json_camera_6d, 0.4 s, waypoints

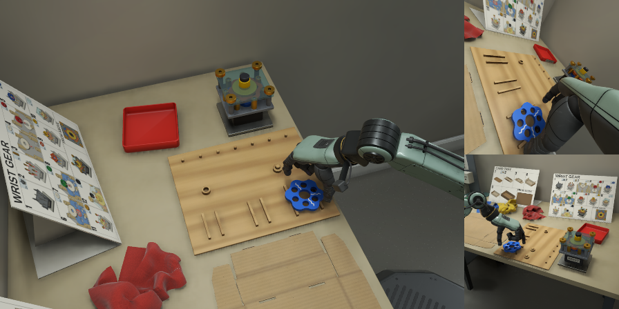R 179 68 1115, 2 63 78, -74 -51 43, 67, tips 19 -3 149, 20 114 150, 8 52 89, -13 48 80. Base. Camera 1786, -2 -63 -77
{"arm": {"position": [0.179, 0.068, 1.115], "rotation": [-0.668, 0.587, -0.458, -0.744, -0.508, 0.434], "gripper": 0.067, "thumb": [0.019, -0.003, 0.149], "index": [0.020, 0.114, 0.150], "middle": [0.008, 0.052, 0.089], "ring": [-0.013, 0.048, 0.080]}, "base": [0.000, 0.000, 0.000]}

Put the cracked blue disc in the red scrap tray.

{"arm": {"position": [0.180, 0.083, 1.134], "rotation": [-0.666, 0.587, -0.460, -0.746, -0.508, 0.431], "gripper": 0.066, "thumb": [0.020, -0.003, 0.149], "index": [0.020, 0.114, 0.150], "middle": [0.008, 0.052, 0.090], "ring": [-0.013, 0.048, 0.080]}, "base": [0.000, 0.000, 0.000]}
